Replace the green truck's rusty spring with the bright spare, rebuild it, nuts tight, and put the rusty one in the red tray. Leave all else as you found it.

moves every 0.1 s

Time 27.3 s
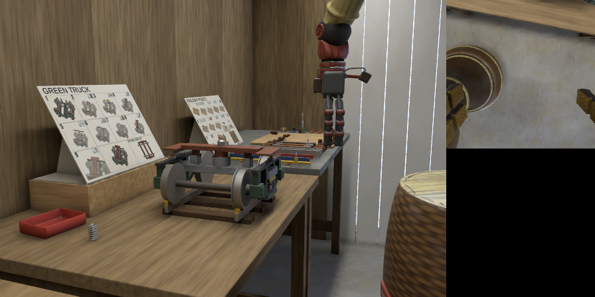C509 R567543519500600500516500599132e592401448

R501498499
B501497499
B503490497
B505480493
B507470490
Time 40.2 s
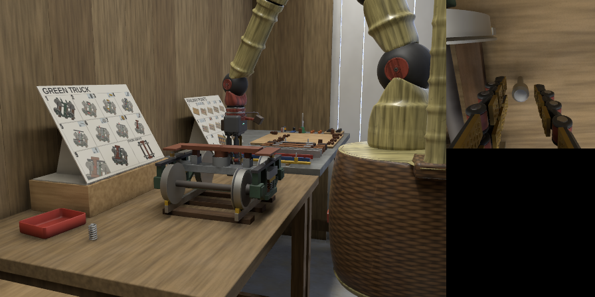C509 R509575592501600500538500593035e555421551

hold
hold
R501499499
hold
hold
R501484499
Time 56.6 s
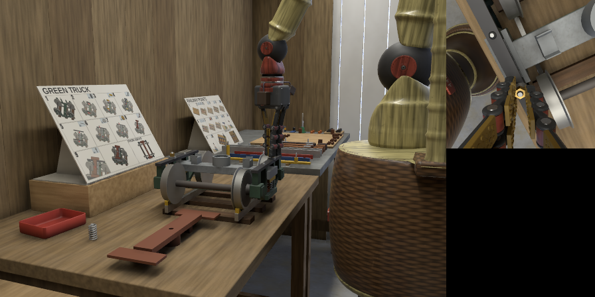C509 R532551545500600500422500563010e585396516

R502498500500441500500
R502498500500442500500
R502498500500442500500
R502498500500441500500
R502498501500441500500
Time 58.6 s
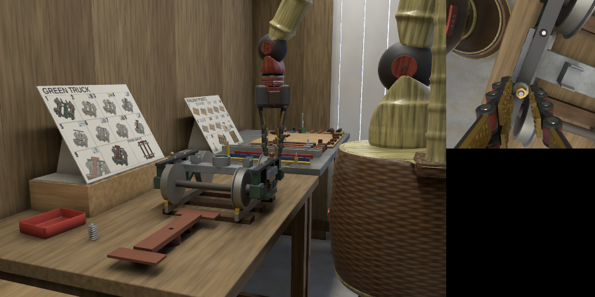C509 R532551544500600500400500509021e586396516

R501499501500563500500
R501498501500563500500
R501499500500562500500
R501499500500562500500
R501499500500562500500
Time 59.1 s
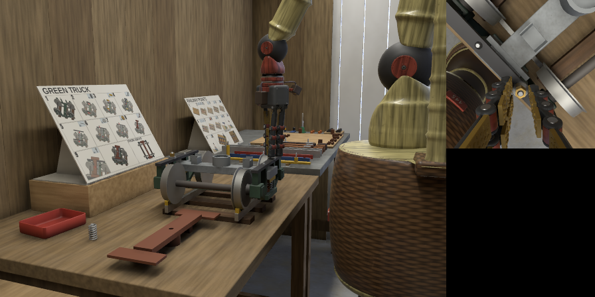C509 R532551545500600500462500593021e585396516

R501498500500563500500
R501498500500563500500
R501498500500562500500
R502499500500562500500
R502499500500562500500
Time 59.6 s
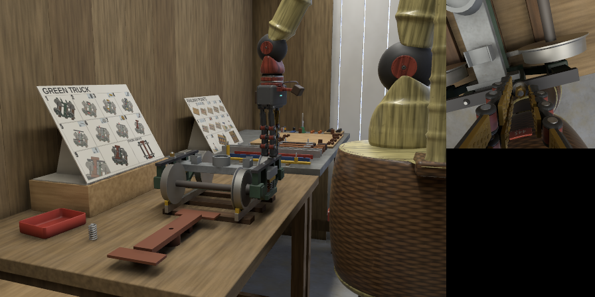C509 R532551545500600500565500576021e585396516

R501499500500562501500
R501498501500562501500
R501499500500563500500
R501499500500563500500
R501499500500562500500
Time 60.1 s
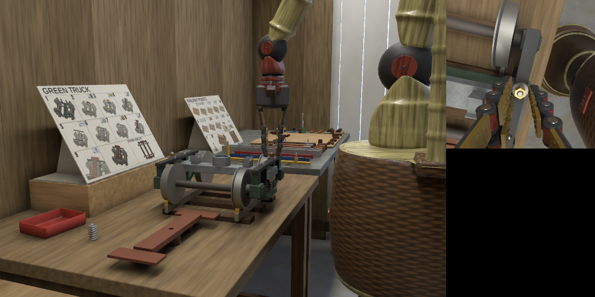C509 R532551545500600500597500477021e585396516

R501498500500562500500
R502498500500562500500
R501499500500559500486
R501499500500538501500
R501499500500516501500
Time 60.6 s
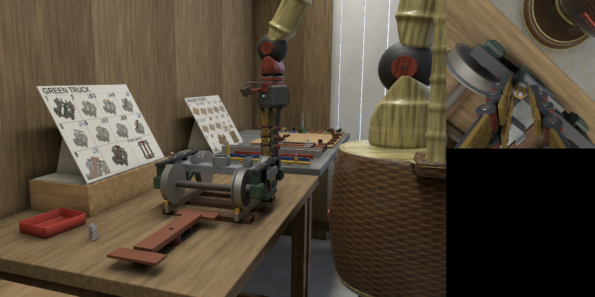C509 R532551544500600500536500407021e586396516

hold
hold
hold
hold
hold
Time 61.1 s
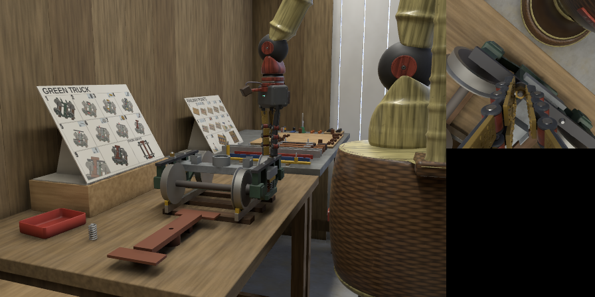C509 R532551545499600500534500406012e586396515

hold
hold
hold
R501498501
hold
hold
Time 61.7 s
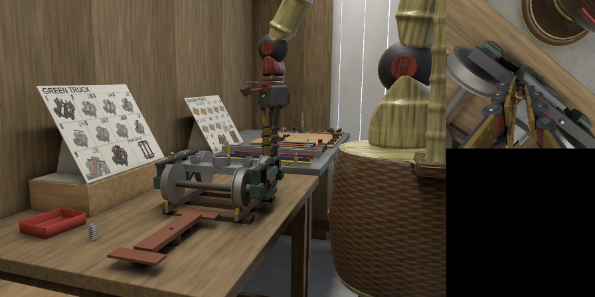C509 R532551544499600500534500406011e586396515

R501498501500476500500
R501498501500451500500
R501498501500438500500
R501498501500438500500
R501498501501438500500
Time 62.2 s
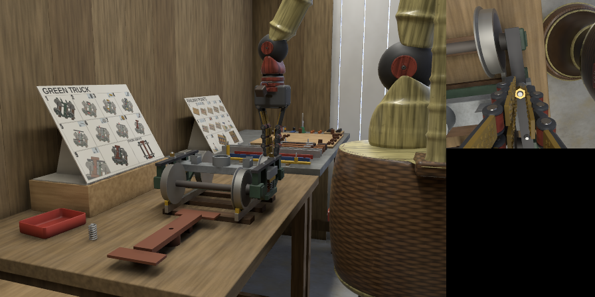C509 R532551544500600500594500465010e586396516

R501498501501438500500
R501498501500438500500
R501498500500438500500
R501498500500437500500
R501498500500437500500
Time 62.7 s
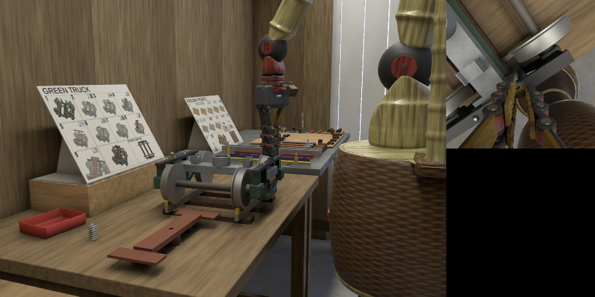C509 R532551545500600500574500567010e586396516

R501498500500438500500
R501498500500438500500
R501498500500438500500
R502498500500437500500
R502498500500437500500
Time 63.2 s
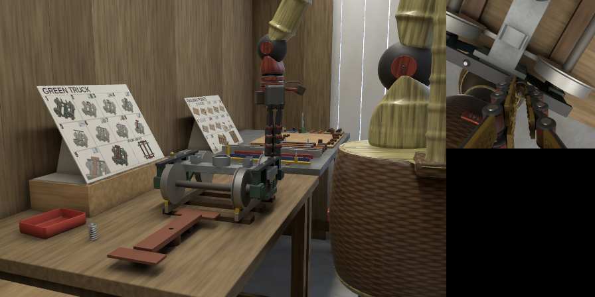C509 R532551545500600500475500597010e586396516

R502498500500438500500
R502498500500438500500
R502498500500438500500
R502498500500437500500
R502498500500437500500
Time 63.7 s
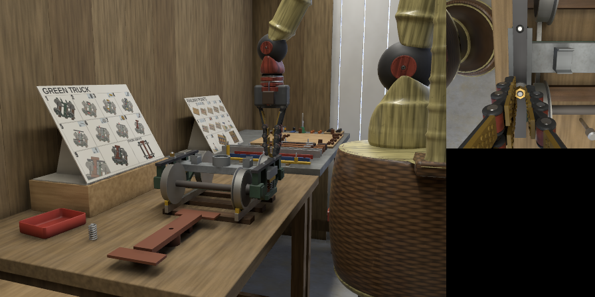C509 R532551545500600500403500523010e586396515

R502498500500437500500
R502498500500438500500
R502498501500438500500
R502498501500442500514
R502498501500462500510
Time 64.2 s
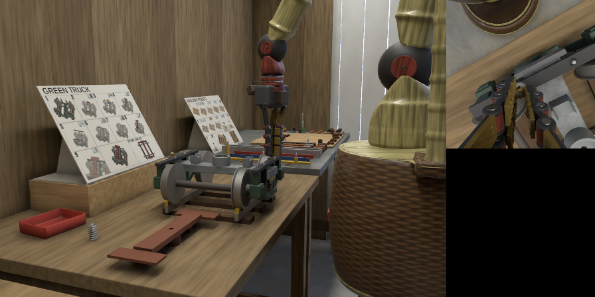C509 R532550544500600500431500427010e586396515

R502498501500484500500
hold
hold
hold
R501499500500504500500
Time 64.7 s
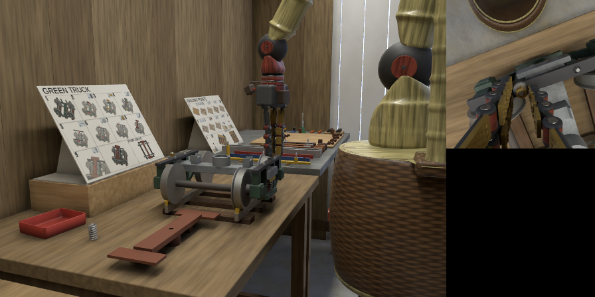C509 R532550545500600500436500423021e586396515

R501499500500524500500
R501499500500547500500
R501499500500560500500
R501498500500562500500
R501498500500562500500
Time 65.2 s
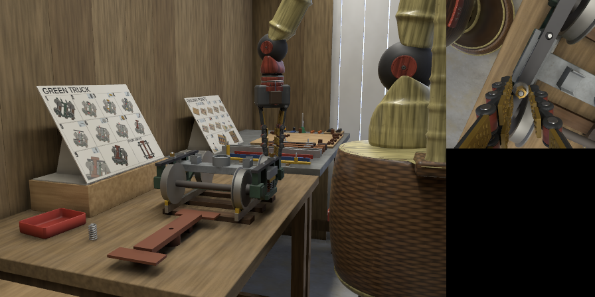C509 R532550545500600500400500498021e586396515

R501498500501562500500
R501499500501563500500
R501499500500563500500
R501499501500562501500
R501499501500562500500
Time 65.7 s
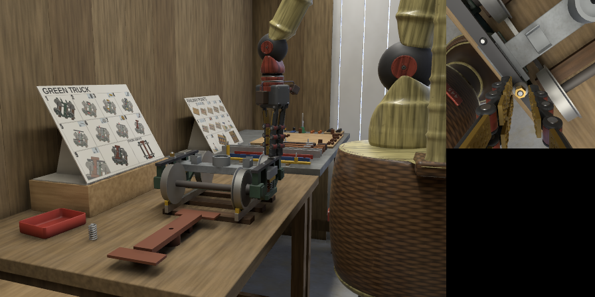C509 R532550545500600500452499588021e586396515

R502499500500562500500
R501498500500563500500
R501498500500563501500
R501498500500562501500
R502499500500562500500
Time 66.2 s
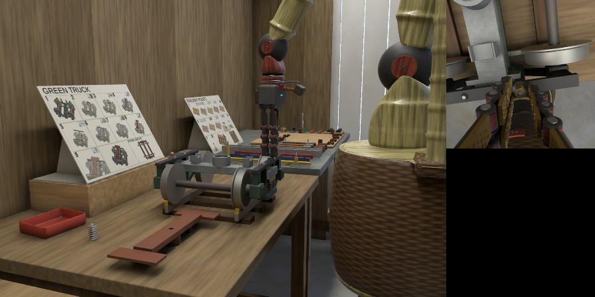C509 R532550545500600500556500583021e586396515

R501499500499562500500
R501499500499562500500
R501499500500563500500
R501498501500563500500
R501498500500562500500
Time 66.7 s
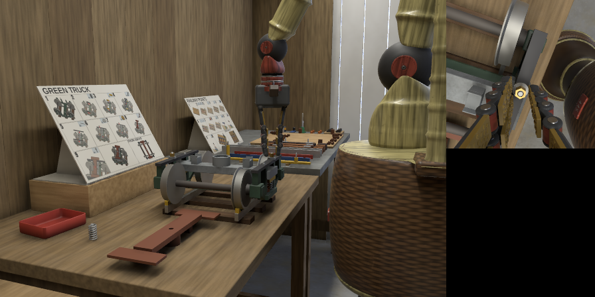C509 R532550545500600500599500488021e586396515

R502499500500562501500
R502499500500562500500
R501499500500563500500
R500498501500559500486
R501499500500538500500
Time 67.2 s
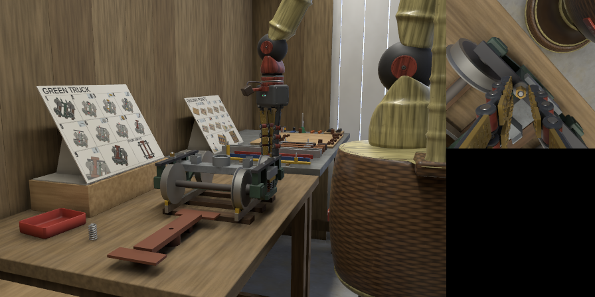C509 R532550545500600500539500408021e586396515

R501499500500515500500
hold
hold
hold
hold
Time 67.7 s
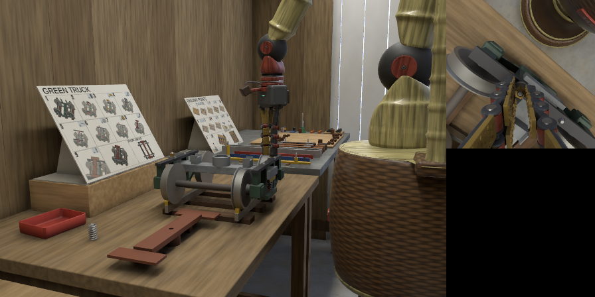C509 R532550544500600500535500406012e586396515

hold
hold
hold
hold
hold
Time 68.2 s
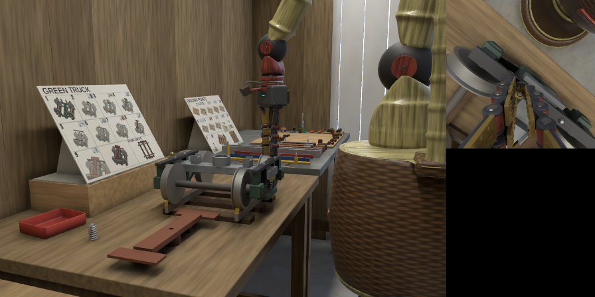C509 R532551544500600500535500406011e586396516

hold
hold
R501498501500476501500
R501498501500452501500
R501498501500439500500
R501498501501438500500
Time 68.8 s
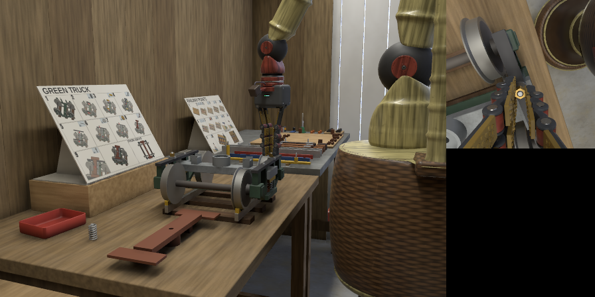C509 R532550544500600500584500445010e586396515

R501498501500438500500
R501498501500438500500
R501498501500437500500
R501498500500437501500
R501498500500438501500
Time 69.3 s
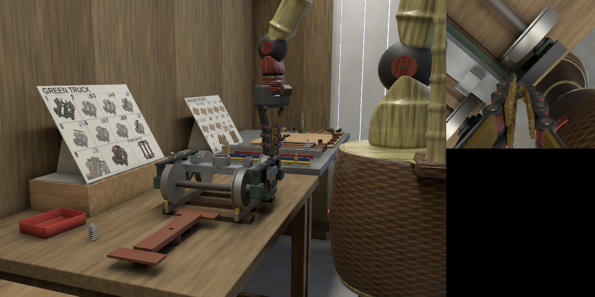C509 R532550545500600500587500549010e586396515

R501498500500438500500
R501498500500438500500
R501498500500437500500
R501498500500437500500
R502498500500438500500
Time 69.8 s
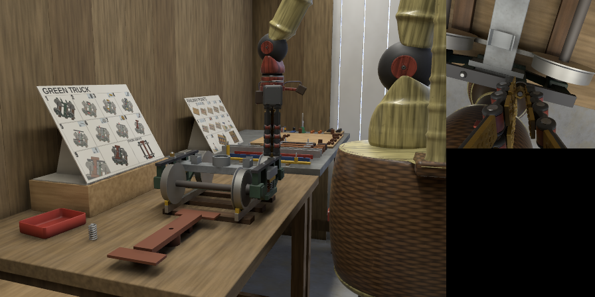C509 R532550545500600500497500600010e586396515

R502498500500438500500
R502498500500438500500
R502498500500437500500
R502498500500437500500
R502498500500437500500
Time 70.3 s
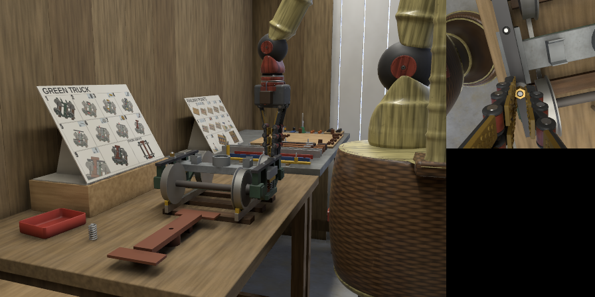C509 R532550545500600500410500543010e586396515

R502498500500438500500
R502498500500438500500
R502498500501438500500
R502498500501437500500
R502498501500441500514
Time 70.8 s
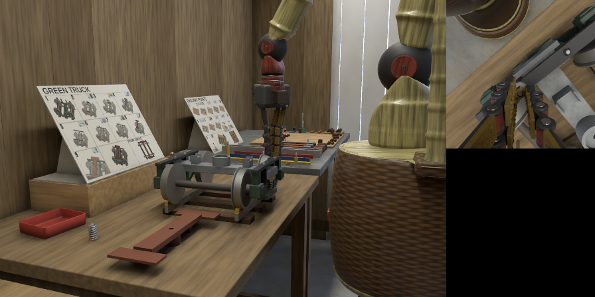C509 R532550544500600500420500440010e586396515

R502498501500462500510
R502498501500484500500
hold
hold
hold
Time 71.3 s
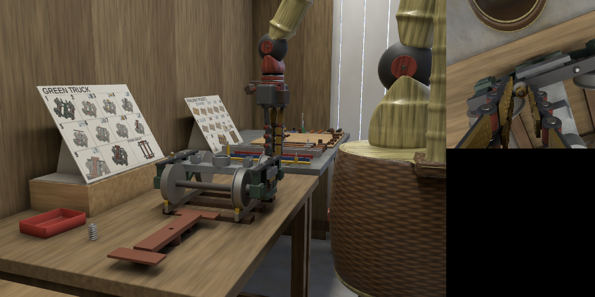C509 R533550545500600500436500423021e586396515

hold
hold
R501499500500505500500
R501498500500525500500
R501498500500547500500
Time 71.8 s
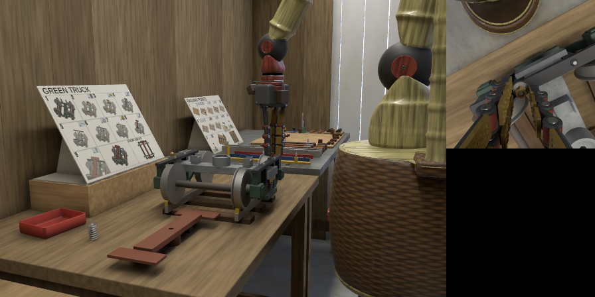C509 R532550545500600500421500439021e586396515

R501498500500559500500
R502499500500562500500
R501499500500562500500
R501499500500562500500
R501499500500562500500
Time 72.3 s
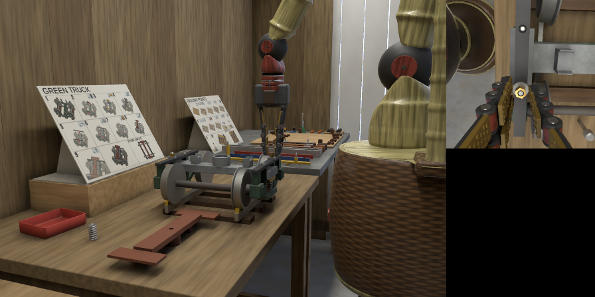C509 R532550545500600500409500541021e586396515

R501499500500563500500
R501499500500563500500
R501498501500562500500
R501498501500562500500
R501498500500562500500
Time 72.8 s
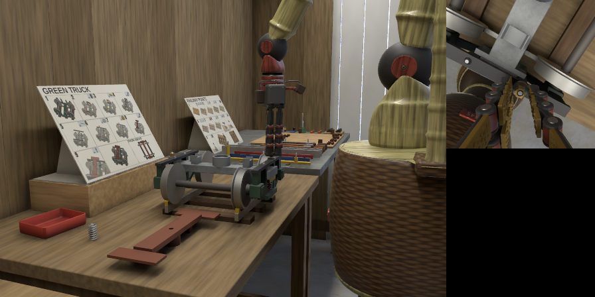C509 R532550545500600500494500600021e586396515

R502499500500563500500
R502499500500563500500
R501499500500562500500
R501499500500562501500
R501499500500562501500
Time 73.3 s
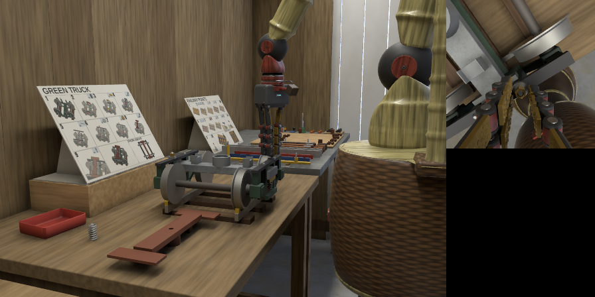C509 R532550545500600500586500551021e586396515

R502498500500563500500
R501498501500563500500
R501498501500562500500
R501499500500562500500
R501499500500562501500
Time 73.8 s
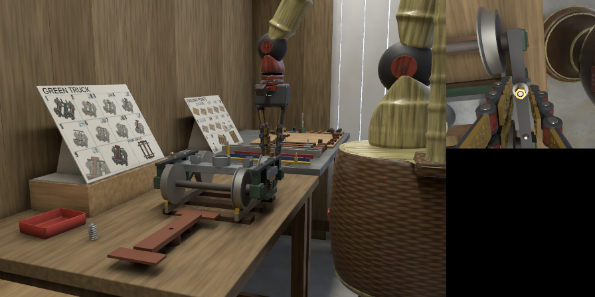C509 R532550545500600500585500447021e586396515

R501499500500562501500
R502499500500558500486
R501498500500538500500
R501498500500516500500
hold
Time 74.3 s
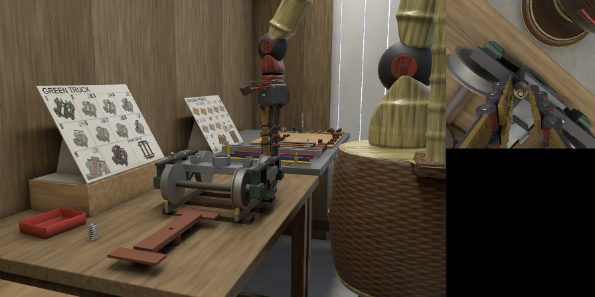C509 R532550545500600500534500406020e586396515

R501499500
hold
hold
hold
hold
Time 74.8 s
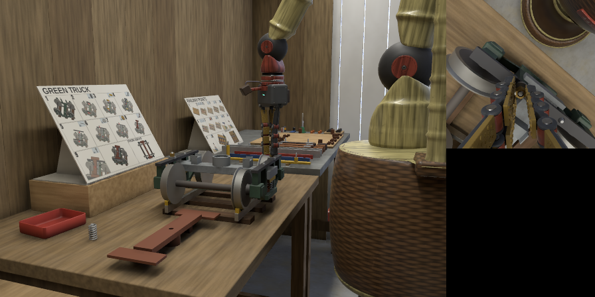C509 R532550545500600500534500406012e586396515

hold
hold
hold
hold
hold
R501499500500476500500
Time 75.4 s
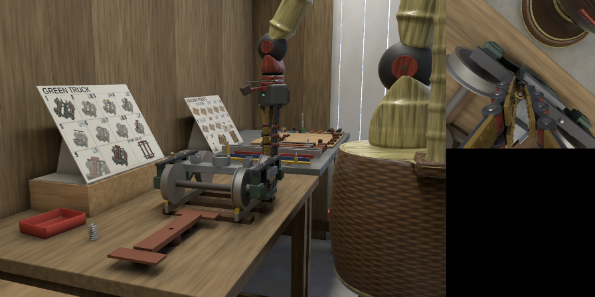C509 R532550545500600500535500406011e586396515

R501499500500452500500
R501499500500439500500
R501499500500438500500
R501499500500437500500
R501499500500437500500
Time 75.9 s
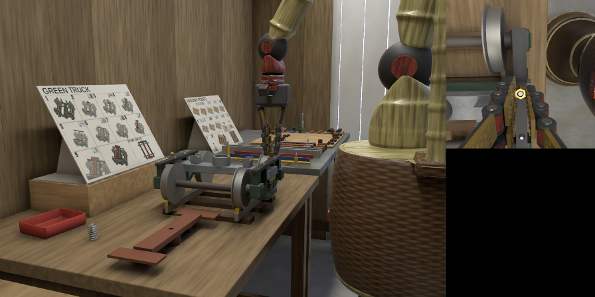C509 R532550545500600500597500475011e586396515

R501499500500438500500
R501499500500438500500
R502499500500438500500
R502499500500437500500
R502499500500437499500
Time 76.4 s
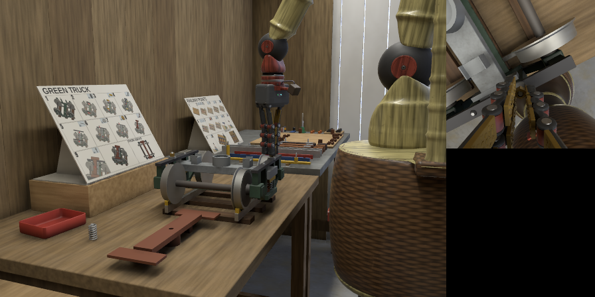C509 R532550545499600500567500574011e587396515

R502499500500438499500
R502499500500438500500
R502499500500438500500
R502499500500437500500
R502499500501437500500
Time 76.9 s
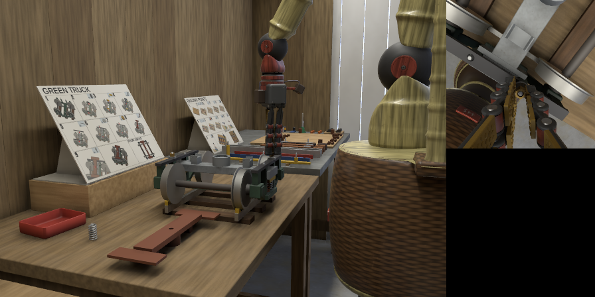C509 R532550545499600500465500594011e586396515

R502499500501437500500
R502499501501438500500
R502499501500438500500
R502499501500437500500
R502499501501437500500
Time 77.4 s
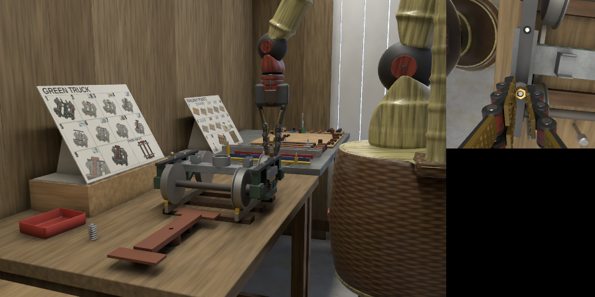C509 R532550544500600499401500512011e586396515

R502499501501438500500
R502499501500438500500
R502499501500441500515
R501499501500461500509
hold
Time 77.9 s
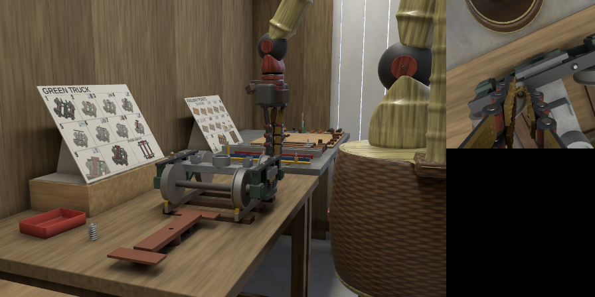C509 R532550544500600500434500425012e586396515

hold
hold
hold
hold
hold
